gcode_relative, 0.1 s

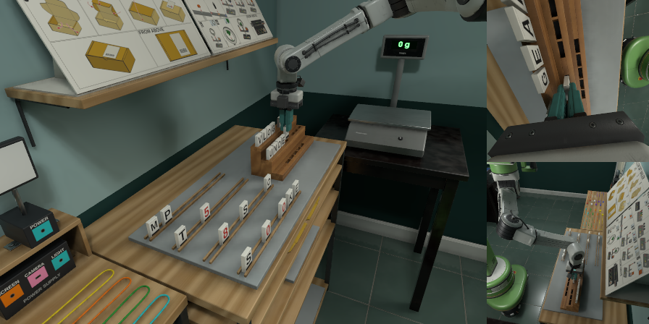R 747 -339 126, 0 0 -100, -99 12 0, 9. Base. Camera 511 657 520, 33 -83 -46, -94 -35 -4

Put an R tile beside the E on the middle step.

G91 G1 X0.3 Y-0.1 Z-1.0 A0.0 B0.0 C0.0 S0.0
